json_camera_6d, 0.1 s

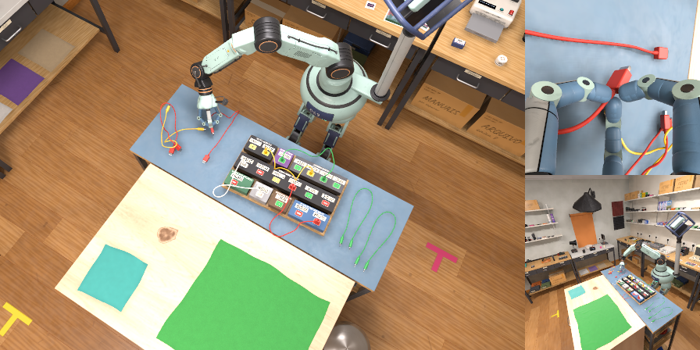R -230 -216 1802, 10 89 44, -79 34 -52, 7, tips 0 -10 132, 14 8 130, -7 6 132. Base. Camera 1626, 2 -38 -92
{"arm": {"position": [-0.230, -0.216, 1.802], "rotation": [0.610, 0.294, -0.736, -0.787, 0.338, -0.516], "gripper": 0.007, "thumb": [0.000, -0.010, 0.132], "index": [0.014, 0.008, 0.130], "middle": [-0.007, 0.006, 0.132]}, "base": [0.000, 0.000, 0.000]}

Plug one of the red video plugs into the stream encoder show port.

{"arm": {"position": [-0.230, -0.219, 1.795], "rotation": [0.610, 0.293, -0.737, -0.786, 0.339, -0.516], "gripper": 0.000, "thumb": [0.000, -0.004, 0.129], "index": [0.010, 0.006, 0.128], "middle": [0.000, 0.001, 0.127]}, "base": [0.000, 0.000, 0.000]}
